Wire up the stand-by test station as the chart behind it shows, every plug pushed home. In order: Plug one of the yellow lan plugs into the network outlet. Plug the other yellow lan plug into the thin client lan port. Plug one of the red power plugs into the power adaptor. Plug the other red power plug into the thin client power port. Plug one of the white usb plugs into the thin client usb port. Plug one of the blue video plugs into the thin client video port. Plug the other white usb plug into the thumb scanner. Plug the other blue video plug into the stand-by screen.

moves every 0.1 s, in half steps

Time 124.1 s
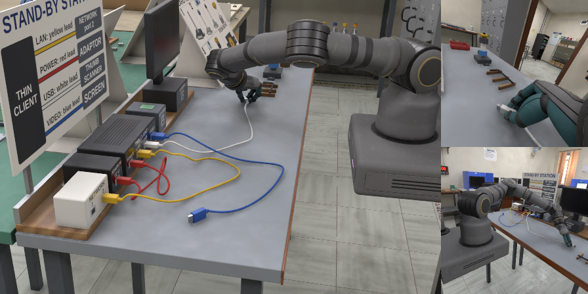C525 R520632616491585552594491531004t513530604i517546605m504547605e545568524

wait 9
R497496499
R497478497
R495456491495500504500
R492434484489496510500t500513495i500490496m500496498
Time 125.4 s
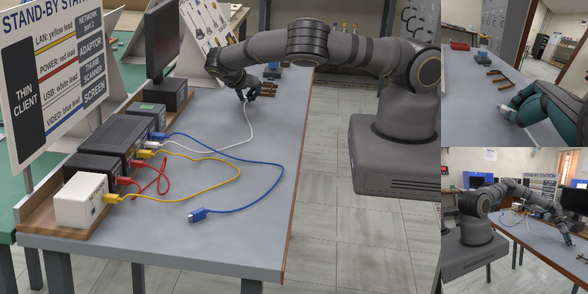C525 R520630616491585551595491531004t513530604i517546605m503546605e545567523

R488426472481490518500t500511496i500492497
R483430464474484522500
R481438458469482526500t501512496
R479448452466480529500t501514495i500490496
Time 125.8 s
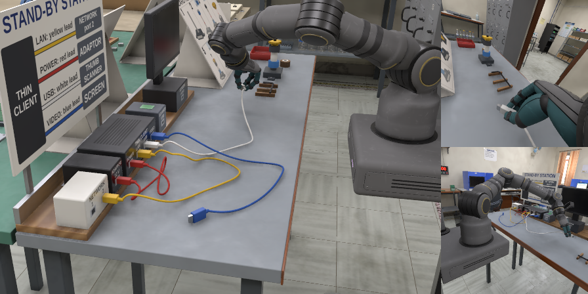C525 R517619610479589540592505538004t512530604i517546605m503547605e550553521

R475458447464480530500t501516494i500489496m501495498
R473466444462480531500
R470472441462480531500
R469478437462480531500m500494497
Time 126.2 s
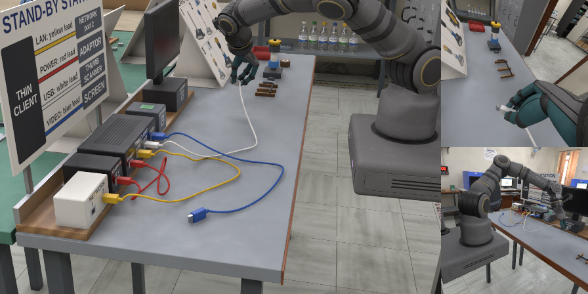C525 R512614601461590519585528544004t512530604i519545605m504547606e559540522

R467484431462480531500
R463488428464480530500
R462492424464480530500
R461496423464478530500
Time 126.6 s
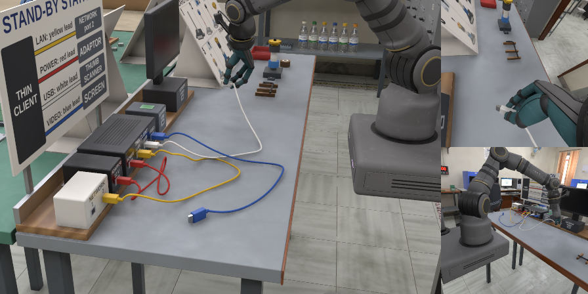C525 R507611589446584497574549545004t512530604i519545605m503547606e566532525

R460500423462478531500
R461504423462478531500
R461506427462480531500t503517494
R464508430462480531500
